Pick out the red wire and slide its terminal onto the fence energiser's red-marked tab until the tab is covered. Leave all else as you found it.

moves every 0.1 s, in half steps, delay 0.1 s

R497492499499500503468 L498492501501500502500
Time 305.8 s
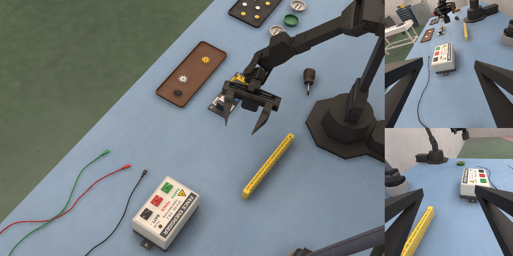C555 R541768439465517408407503536066 L480751333539524589586524455066

R490492499502498506500
R482490497506492513500
R465492494514482522500
R450494492522470534500
R433498488530460543500
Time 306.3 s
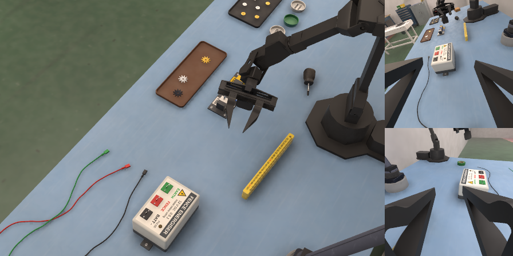C555 R538768438468519407405497532034 L480751333539524589586524455066

R420502487536450553500
R409504485542446558500
R402504484544442562500
R400504486547440562500
R399504487547440562500
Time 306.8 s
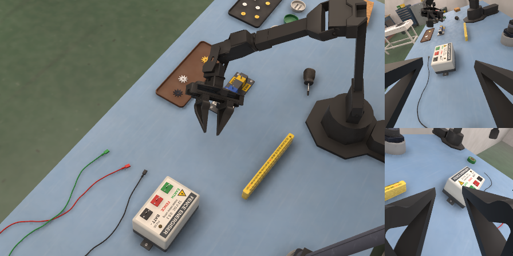C555 R522770436491537407409460493034 L480751333539524589586524455066

R397506488548440564500
R397506488548440564500
R398508489548442564500
R400510488547442562500
R401514490547442562500
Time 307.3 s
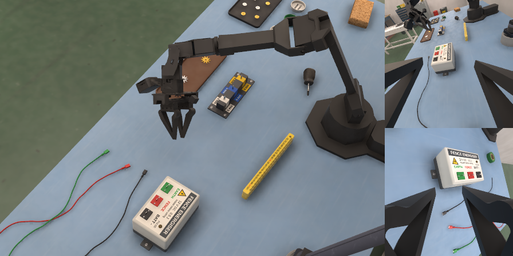C555 R502774434505565424444439444034 L480751333539525589586524455066

R404516491547442562500
R407518493548442564500
R410518493548442564500
R413522494548442564500
R416524495548444564500
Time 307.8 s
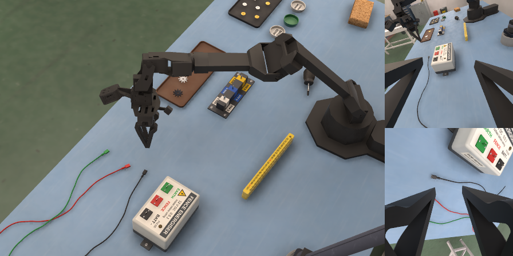C555 R484781433499587451498450413034 L480751333539525589586524455066

R423522495546446563500
R430514495544448565500
R440510496538456559500
R453514497530464547500
R463506498523476535500
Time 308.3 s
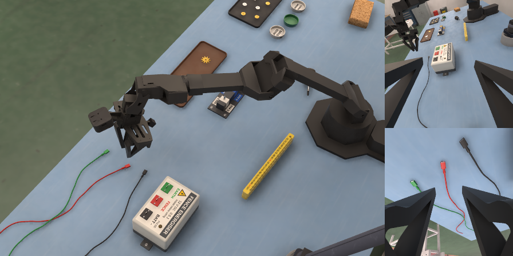C555 R471792432478594474545486412034 L480751333539525589586524455066

R468502499
R476496499505494516500
R484492498
R490494499
hold
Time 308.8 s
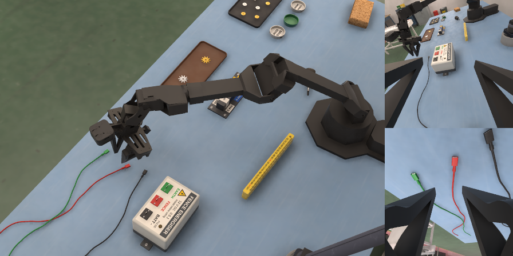C555 R467797432471593480553498415034 L480751333539525589586524455066

hold
hold
R492476498500500507486
R496468498498502508500
R502462496499506510500
R511468495498510508500
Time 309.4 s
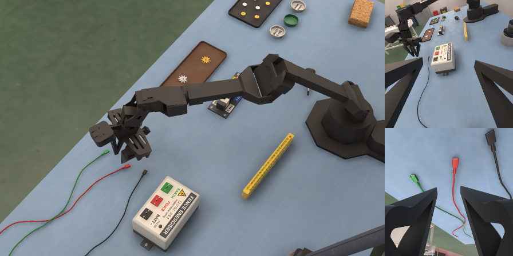C555 R467799432471594480553498415025 L480751333539525589586524455066

R512464492498512511500
R511470491498510511500
R506478491498508511500
R501488494498506508500
R498492497499504506500
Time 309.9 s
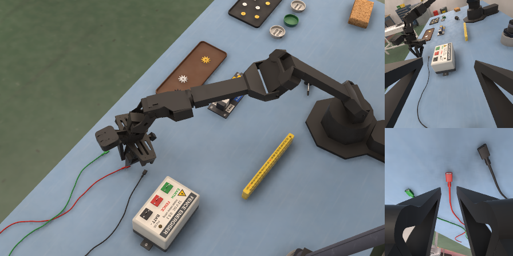C555 R471804432470594482547498412020 L480751333539525589586524455066

R494486499
R494484499
hold
hold
hold
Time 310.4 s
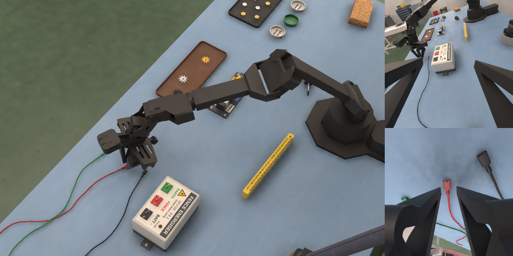C555 R471807431470594482545498411020 L480751333539525589586524455066

hold
R491480501
R488482503502500506500
R488484503
R488486503
R489488502
R490488499
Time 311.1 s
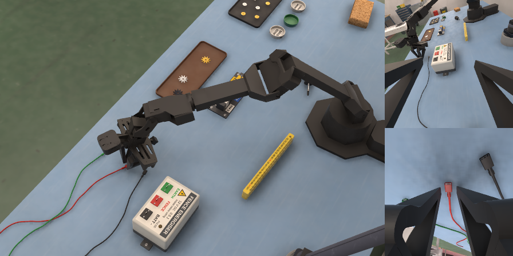C555 R471807432470594483545499411020 L480751333539525589586524455066

R491488501
hold
hold
R496488500499500503480
hold
hold
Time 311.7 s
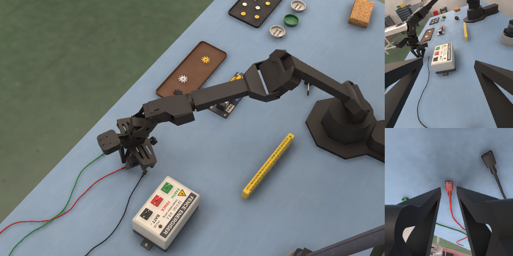C555 R471807432469594483545499411015 L480751333539525589586524455066

hold
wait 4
R498464501499502506500
R505442504498502508500
R523430509498504508500
R543424515499506510500
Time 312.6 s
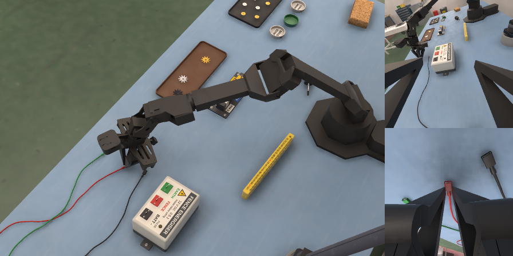C555 R471807432469594483545499411008 L480751333539525589586524455066

R557424518499508513500
R570434519498510511500
R577448520498510511500
R580456520498510508500
R582464521498510508500
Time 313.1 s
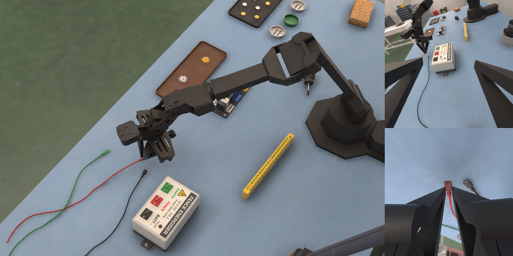C555 R484803436468594485540499408008 L480751333539525589586524455066

R582470521498508508500
R580476520498508508500
R574482519500508507500
R560486516500508507500
R546492513
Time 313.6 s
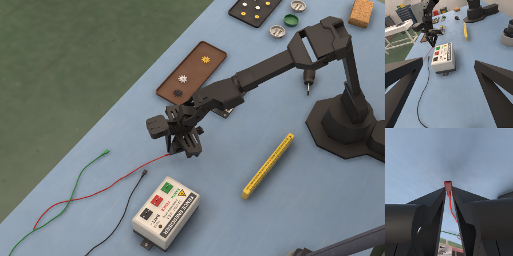C555 R501803441467594487534499406008 L480751333539525589586524455066

R530502507499502506500
R519510504499502503500
R507506500
hold
hold
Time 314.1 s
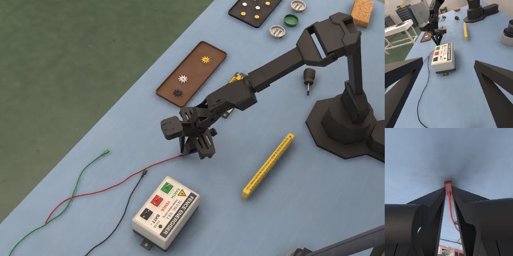C555 R509808443467594488532499405008 L480751333539525589586524455066

R499492498499500503512
hold
hold
R496490498
R496490498
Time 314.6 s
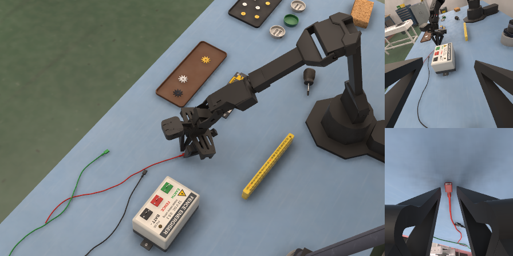C555 R509808443467594489531499405020 L480751333539525589586524455066

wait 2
R492480498502500499500
R490472499502500492500
R487466499506500480500
R486466497509498470500
R490472499511498462500
R492476498513498458500
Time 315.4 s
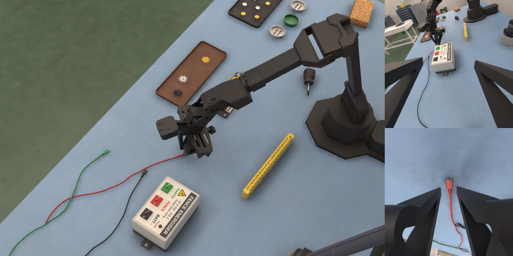C555 R509806443477597491531499405020 L480751333539525589586524455066

R493480497514498455500
R493482497514500455500
R493484497513498454500
R494486499513498454500
R494488499515498453500
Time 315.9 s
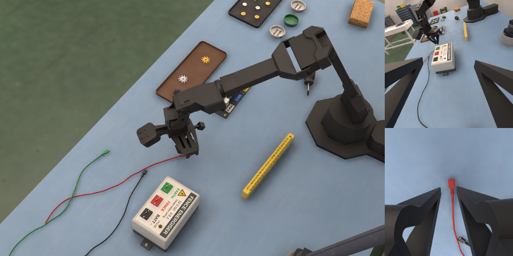C555 R509804443510600500531497405020 L480751333539525589586524455066

R496490500514498455500
R496492498513498461500
R496494498512498466500
R496494498508500476500
R498492497506500484500
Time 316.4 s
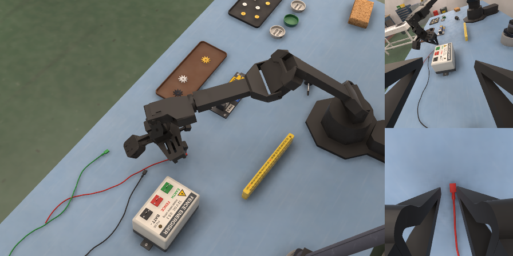C555 R509805444540591509531496405020 L480751333539525589586524455066

R495490496503500491500
hold
hold
hold
hold
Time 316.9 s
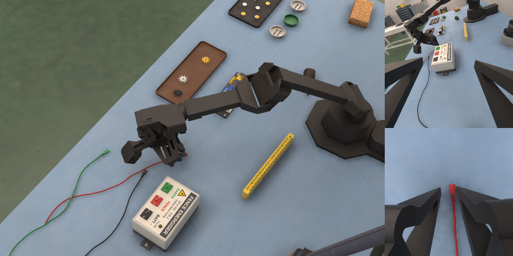C555 R509806443549586512531495405020 L480751333539525589586524455066

R495490492
R497494488498498504500
R497498488
R497498488
R498500494499498503500
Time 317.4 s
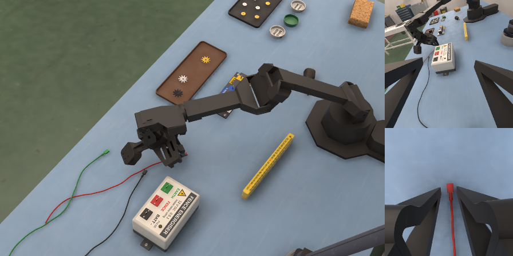C555 R509807442549586512531495405020 L480751333539525589586524455066

R501502497500498500500
R502506499
R502506499501500497500
R501504497
R501502497500500500480
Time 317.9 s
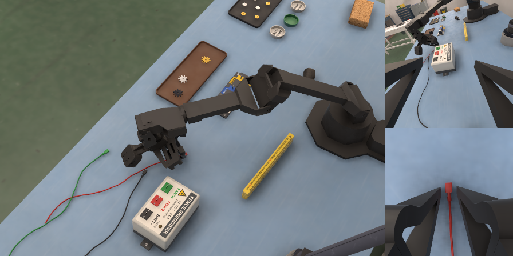C555 R509808442549586512532495405020 L480751333539525589586524455066

hold
hold
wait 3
R497472492499500506500
R491444494498502511500
R489418490500506522500
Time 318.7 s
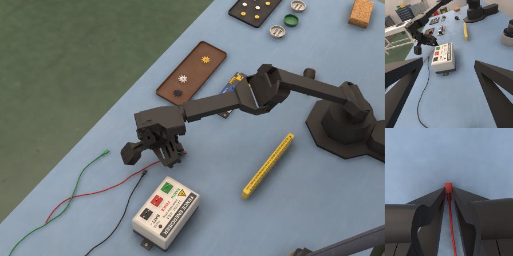C555 R509808443549586512531496405008 L480751333539525589586524455066

R488388484502510532500
R482366469504518550500
R480360454508526564500
R477364434508532576500
R473370417508534583500
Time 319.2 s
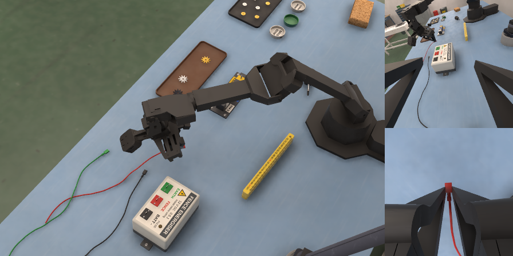C555 R507795441534593511521504402008 L480751333539525589586524455066

R469386404509534587500
R466400396510536589500
R465418390512536590500
R465434390512536590500
R465454394512534590500
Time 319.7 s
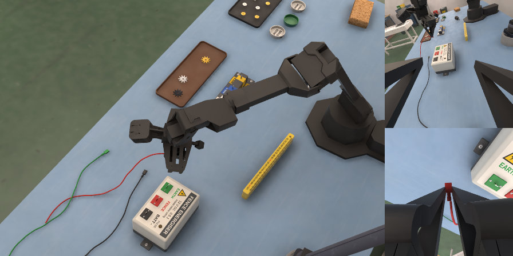C555 R501779423485597518487516402008 L480751333539525589586524455066

R466470403513532587500
R469486418514532584500
R474508434515530576500
R480514454516526566500
R486510471515520552500
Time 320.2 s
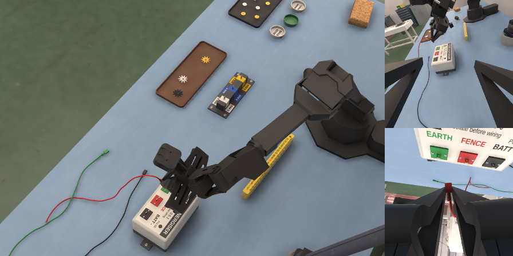C555 R496777404443573537453507412008 L480751333539525589586524455066

R490504488510514538500
R492498498507510526500
R494492502505506518500
R497492502
hold
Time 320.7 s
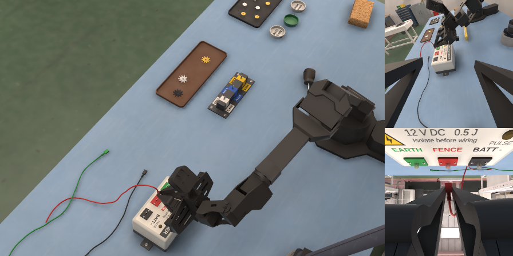C555 R494781400431554548443500418008 L480751333539525589586524455066

hold
R497492499499502506500
R496496500497502507500
R496500500495502508500
R496502500495502510500
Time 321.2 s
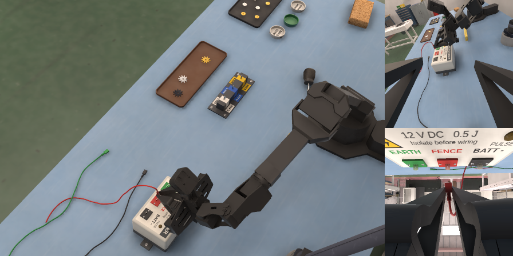C555 R494782400430552549442499419008 L480751333539525589586524455066

R496506500495502510500
R497506499497502509500
R497502499497500507500
hold
R499494498499498506500
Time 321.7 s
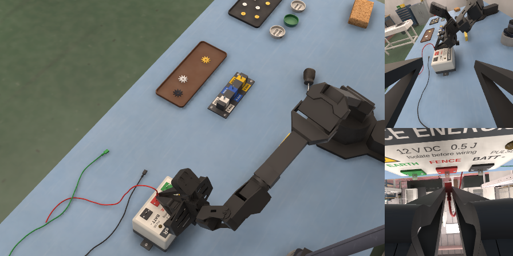C555 R493785401429551549440493420008 L480751333539525589586524455066

hold
hold
R498486497
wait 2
R497486495498500504500
R497486495497500502500
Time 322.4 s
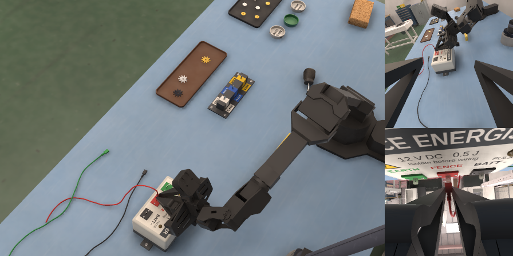C555 R493786401428550549440493420008 L480751333539525589586524455066

hold
R497486495
R497486495
R497488495
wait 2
R498496497498500501500
R500502496499500498500
R501510497
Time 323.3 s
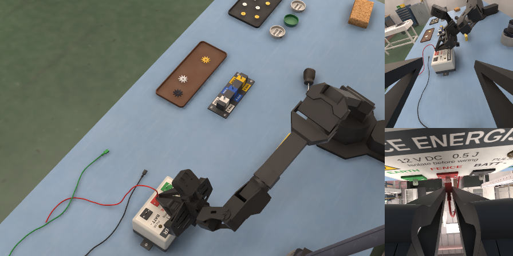C555 R493786401429550549440493420008 L480751333539525589586524455066

R503514498500500496500
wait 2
R504520500
R506528501500502493500
R507534500
R508540502
R508540502499502491500
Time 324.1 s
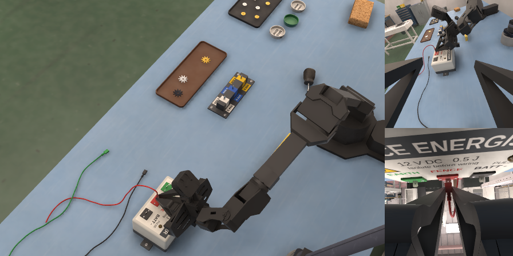C555 R493787401429550549441494420008 L480751333539525589586524455066

R507534500500502493500
R502506499498500497500
R496478498495500503510
R495472496494500506507
R495470496
hold
R493464497
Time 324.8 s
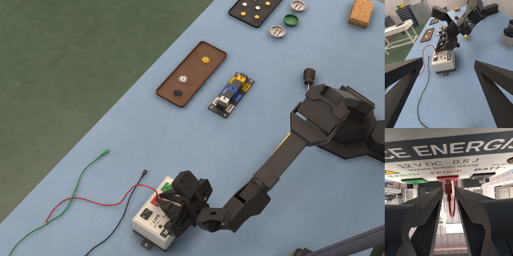C555 R493787401429551549440493420015 L480751333539525589586524455066

R492450498495500508500
R490434499494500509500
R488426500492500510500
R488424503
R489426505
hold
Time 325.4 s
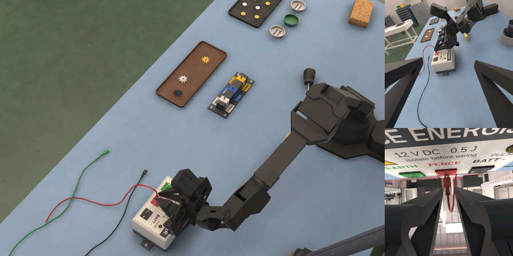C555 R493785401428550549441493420015 L480751333539525589586524455066

hold
hold
hold
R493444497493502507494
hold
R494446499
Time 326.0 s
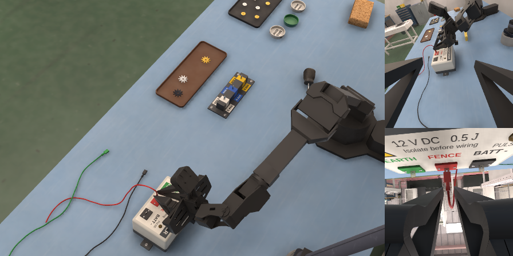C555 R492783401429550549440493420009 L480751333539525589586524455066

hold
R494464499495500508500
R497484499498500504500
R497496499499500503500
R497500499
R497500499501498502492
R497496499
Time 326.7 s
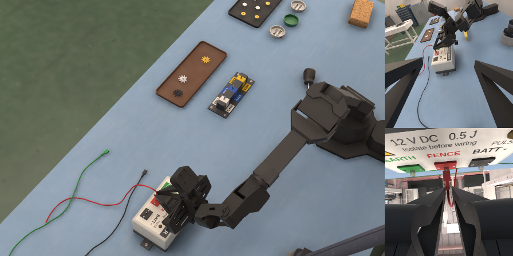C555 R492784401429551549440493420008 L480751333539525589586524455066

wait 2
R500506500500500500500
R506532501501500494500
R509556503502500489500
R515576505502502484500
R519594507501502480500
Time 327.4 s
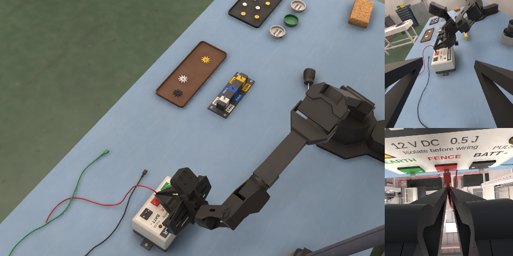C555 R492784401428550549441494420004 L480751333539525589586524455066

R524610508502504477500
R527618509503504475500
R528618510
R527612509
hold
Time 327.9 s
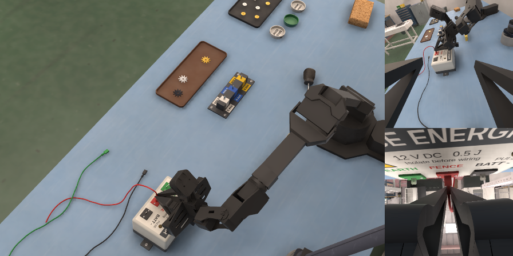C555 R492786401429550549441495420004 L480751333539525589586524455066

hold
R519568504500502486500
R511530502497502492500
R504498500497502499500
R498468497496500505500
R496448493494500509500
R493430493493500512500
R493426493
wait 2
R496444493495500510500
R496460493497500507520
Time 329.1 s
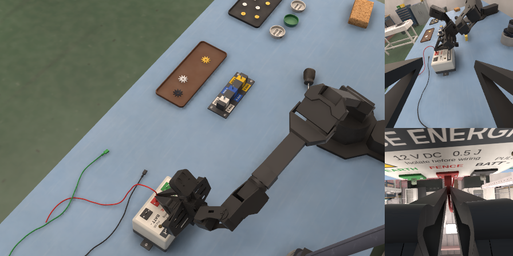C555 R492786401430551549440495420004 L480751333539525589586524455066

R496462493
hold
R497468495
R498468494
R505460490495496503500
R512450485492492503500
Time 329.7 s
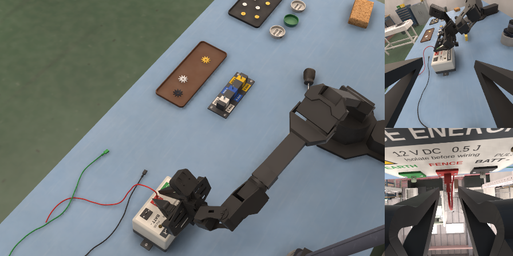C555 R492785401429551550440495420024 L480751333539525589586524455066

R525438479491486497500
R537422472486482493500
R548408471481478486500
R555404472478474481500
R553406478481474481500
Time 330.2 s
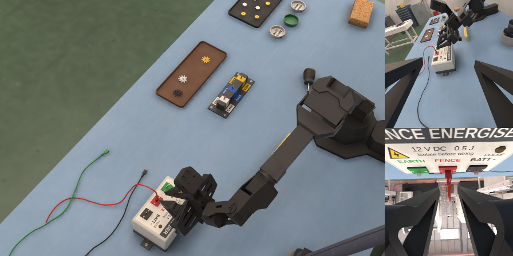C555 R497782398430557543446497416024 L480751333539525589586524455066

R542416485481478486500
R528432492485486491500
R517446496
hold
hold
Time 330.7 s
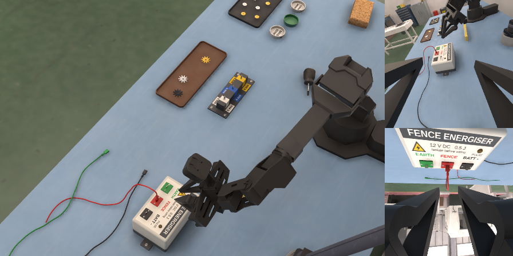C555 R505773395434569529457496410024 L480751333539525589586524455066

hold
hold
hold
hold
hold
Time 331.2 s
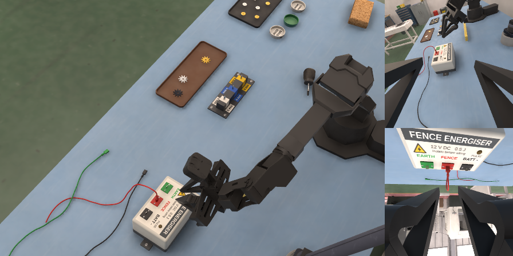C555 R505773395434570528457496410024 L480751333539525589586524455066

hold
hold
hold
hold
hold
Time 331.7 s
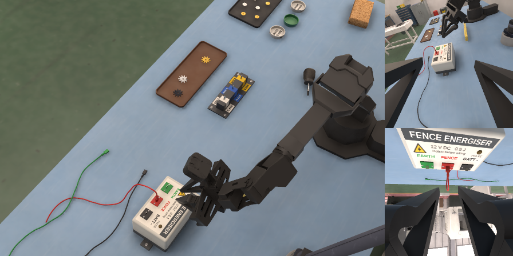C555 R505773395434570528457496410024 L480751333539525589586524455066

done
